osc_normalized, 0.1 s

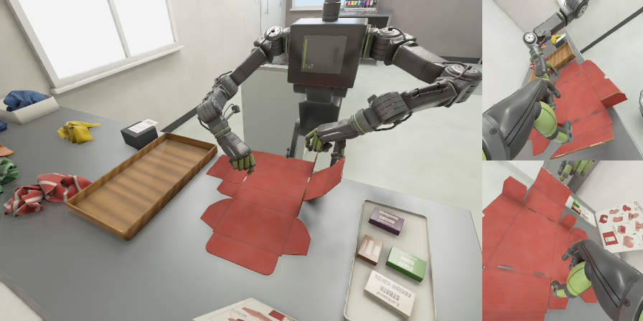R 592 -155 930, 0 2 -100, 29 96 2, 33, tips 15 14 122, 15 79 122, 6 43 73, -10 40 65, -22 39 59. L 522 89 1006, 1 -18 -98, -7 98 -18, 36, tips 15 -12 112, 15 -83 114, 6 -43 74, -10 -40 66, -21 -39 59. Base. Camera 1168 131 1450, -71 -36 -60, -41 91 -6

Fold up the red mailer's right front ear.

[0.048, -0.057, -0.034, 0.025, -0.010, -0.075, 0.18, 0.000, 0.000, 0.000, 0.000, 0.000, 0.000, 0.000, 0.001, -0.006, 0.000, 0.000, -0.006, 0.000, 0.000, 0.000, 0.002, -0.063, 0.001, 0.046, 0.004, -0.001, 0.14, 0.000, 0.013, 0.020, -0.001, -0.003, 0.006, 0.000, 0.000, 0.000, 0.000, 0.000, 0.000, 0.000, 0.000, 0.000, 0.000, 0.000, 0.000]
